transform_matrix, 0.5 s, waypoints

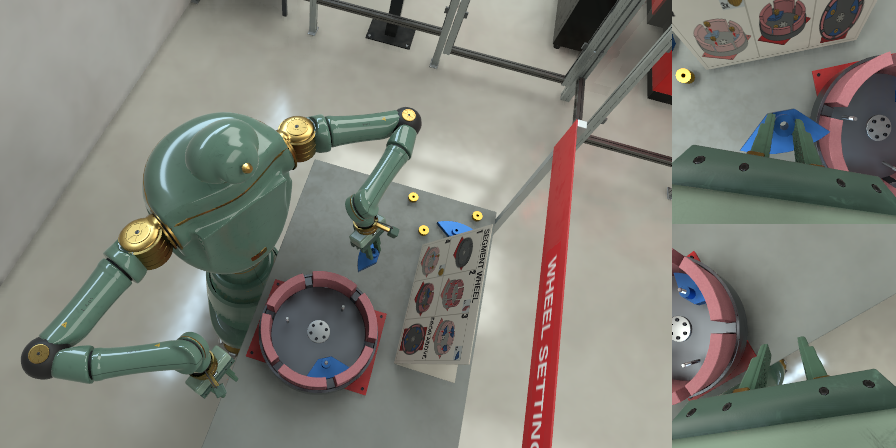R 404 -303 1030, 37 8 -93, 20 -98 0, 39. L 390 250 1029, 35 4 -93, 9 -100 -1, 26. Base. Camera 654 -259 2307, -28 34 -90, 68 73 6
right matrix: 0.908 0.203 0.365 0.404 0.189 -0.979 0.076 -0.303 0.373 -0.001 -0.928 1.030; gripper: 0.039
left matrix: 0.931 0.089 0.354 0.390 0.081 -0.996 0.037 0.250 0.356 -0.006 -0.934 1.029; gripper: 0.026
base: 0.000 0.000 0.000

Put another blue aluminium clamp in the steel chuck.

right matrix: 0.908 0.204 0.366 0.404 0.189 -0.979 0.078 -0.303 0.374 -0.002 -0.928 1.030
left matrix: 0.927 0.118 0.357 0.371 0.112 -0.993 0.039 0.056 0.359 0.004 -0.933 1.027; gripper: 0.015
base: 0.000 0.000 -0.001
